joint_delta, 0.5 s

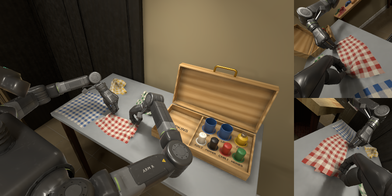R joints 73 25 -72 75 96 -68 -47, 521 -28 31, 0 0 -100, 0 100 0, 0, tips 16 41 122, 24 56 125, 6 56 125, -10 43 56, -22 42 51. L joints 69 39 -65 78 102 -75 -59, 521 161 30, 0 0 -100, 0 100 0, 0, tips 16 -54 121, 23 -66 124, 6 -61 124, -10 -43 56, -22 -42 51. Torso joints 277. Base. Camera 0 -440 724, 66 43 -62, 54 -84 -1

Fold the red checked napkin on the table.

R492474503436501501454500t500508497i498495498m500496498r500500500l500500500 L496470499437495501460500t500497499i499503500m500500499r499500500l500500500 B500500500
